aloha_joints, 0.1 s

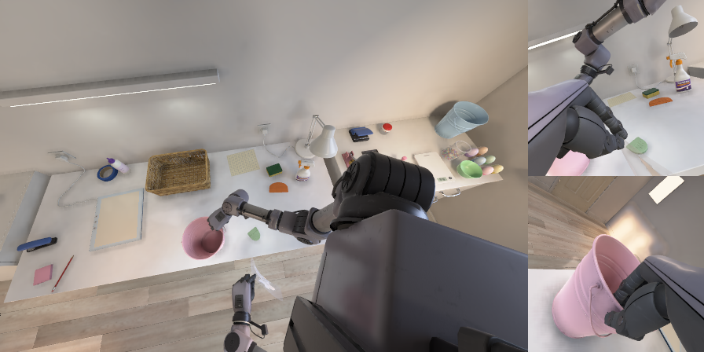R joints 1 -4 80 43 -58 -89, 443 -113 913, 26 10 -96, 36 91 19, 0, tips 16 39 124, 21 52 125, 5 52 125, -11 53 122, -31 61 109. L joints -31 -6 106 63 -69 -74, 197 29 960, -7 -54 -84, -57 72 -41, 0, tips 11 -42 124, 21 -49 125, 5 -45 63, -12 -43 55, -28 -40 51. Torso joints 728. Base. Camera 182 -57 1819, 15 -39 -91, -93 -36 0
[-0.544, -0.109, 1.854, 1.095, -1.201, -1.295, 0.00, 0.011, -0.042, 0.124, 0.021, -0.049, 0.125, 0.005, -0.045, 0.063, -0.012, -0.043, 0.055, -0.028, -0.040, 0.051, 0.019, -0.074, 1.389, 0.754, -1.015, -1.548, 0.00, 0.016, 0.039, 0.124, 0.021, 0.052, 0.125, 0.005, 0.052, 0.125, -0.011, 0.053, 0.122, -0.031, 0.061, 0.109, 0.728, 0.000, 0.000, 0.000]

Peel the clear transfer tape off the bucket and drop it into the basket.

[-0.546, -0.106, 1.860, 1.098, -1.206, -1.289, 0.00, 0.017, -0.058, 0.119, 0.020, -0.034, 0.119, 0.005, -0.045, 0.063, -0.012, -0.043, 0.056, -0.027, -0.040, 0.051, 0.019, -0.074, 1.390, 0.753, -1.014, -1.546, 0.00, 0.020, 0.068, 0.110, 0.019, 0.033, 0.115, 0.005, 0.047, 0.123, -0.011, 0.047, 0.119, -0.031, 0.060, 0.109, 0.728, 0.000, 0.000, 0.000]
